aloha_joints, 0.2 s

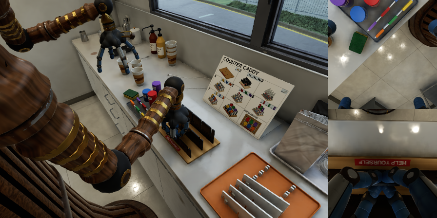R joints -48 10 17 86 -2 -98 -15, 507 51 925, -5 -1 -100, 70 72 -5, 5, tips 0 -13 177, 11 -1 177, -2 12 177, -12 1 177. L joints -80 -54 82 127 57 -105 115, 442 465 1182, 0 0 -100, 0 -100 0, 195, tips 0 110 179, 110 0 179, 0 -110 179, -110 0 179. Torso joints 668. Base. Camera 174 -486 1641, 36 67 -65, 84 -54 -9
[-1.400, -0.949, 1.433, 2.218, 0.987, -1.836, 2.011, 1.00, 0.000, 0.110, 0.179, 0.110, 0.000, 0.179, 0.000, -0.110, 0.179, -0.110, 0.000, 0.179, -0.839, 0.168, 0.298, 1.504, -0.028, -1.714, -0.257, 0.02, 0.000, -0.013, 0.177, 0.011, -0.001, 0.177, -0.002, 0.012, 0.177, -0.012, 0.001, 0.177, 0.668, 0.000, 0.000, 0.000]

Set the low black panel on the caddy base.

[-1.400, -0.949, 1.434, 2.218, 0.987, -1.836, 2.011, 1.00, 0.000, 0.110, 0.179, 0.110, 0.000, 0.179, 0.000, -0.110, 0.179, -0.110, 0.000, 0.179, -0.839, 0.167, 0.298, 1.502, -0.029, -1.710, -0.255, 0.00, -0.001, -0.008, 0.175, 0.005, 0.001, 0.174, 0.000, 0.004, 0.173, -0.005, -0.001, 0.173, 0.668, 0.000, 0.000, 0.000]
